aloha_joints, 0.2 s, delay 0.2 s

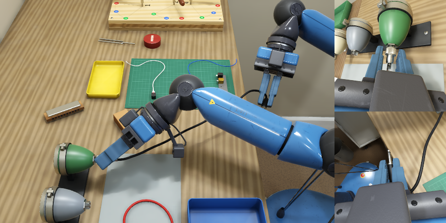R joints 17 -25 139 51 -101 -67, 327 -115 81, 30 70 -64, 92 -40 0, 11. L joints -30 26 73 -52 -66 14, 702 43 72, 79 37 -49, -5 -75 -66, 27. Torso joints 609. Base. Camera 593 554 709, -3 -71 -70, -100 4 0
[-0.522, 0.461, 1.277, -0.906, -1.146, 0.242, 0.29, 0.303, -0.430, 2.426, 0.887, -1.763, -1.177, 0.12, 0.609, 0.000, 0.000, 0.000]

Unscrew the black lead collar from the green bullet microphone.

[-0.600, 0.565, 0.864, -1.468, -1.207, 0.277, 0.08, 0.303, -0.431, 2.427, 0.887, -1.763, -1.177, 0.00, 0.609, 0.000, 0.000, 0.000]
